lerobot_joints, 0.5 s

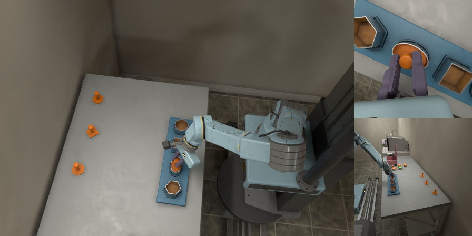R joints -74 49 -73 133 88 60 62, 477 185 84, 42 27 -87, 56 -83 1, 18. Torso joints 466. Base. Camera 498 733 1276, -1 -52 -85, -99 -8 6
{"j1.pos": -74.5, "j2.pos": 49.0, "j3.pos": -73.0, "j4.pos": 133.1, "j5.pos": 87.8, "j6.pos": 60.2, "j7.pos": 61.8, "grip.pos": 26, "t1.pos": 465.7, "forward.pos": 0.0, "left.pos": 0.0, "turn_left.pos": 0.0}

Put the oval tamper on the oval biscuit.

{"j1.pos": -73.9, "j2.pos": 49.9, "j3.pos": -72.1, "j4.pos": 133.5, "j5.pos": 89.3, "j6.pos": 60.7, "j7.pos": 60.3, "grip.pos": 14, "t1.pos": 465.7, "forward.pos": 0.0, "left.pos": 0.0, "turn_left.pos": 0.0}
